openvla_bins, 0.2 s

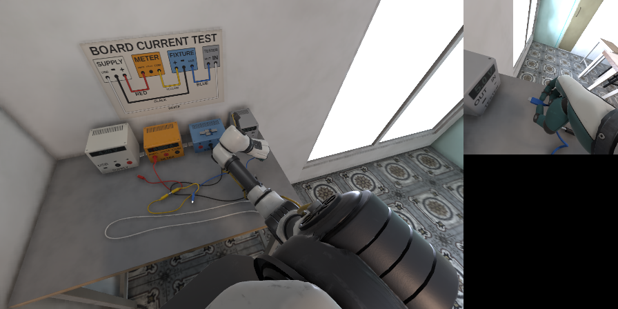R 104 -5 846, -3 37 93, 99 -9 7, 2, tips 18 34 106, 19 58 108, 7 45 63, -10 43 56, -22 42 51. Base. Head -40 49. Camera 685, 0 -66 -75

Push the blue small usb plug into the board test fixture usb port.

128 128 128 128 128 128 1 128 128 128 128 128 128 128 128 128 128 128 128 128 128 128 128 128 128 128 128
